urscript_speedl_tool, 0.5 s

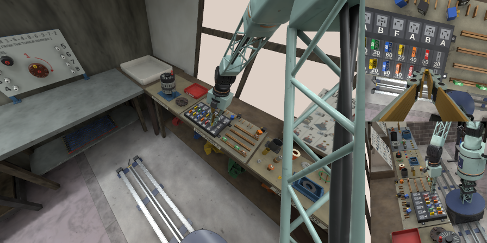R 210 641 572, 2 100 -1, 73 -2 -68, 7. Base. Camera 710, 0 74 67, 100 0 0

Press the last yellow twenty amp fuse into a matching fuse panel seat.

speedl(in_tool([-0.005, -0.014, 0.011, 0.00, 0.00, 0.08]), a=5)
rq_move(255)
set_base([0.000, 0.000, 0.000])
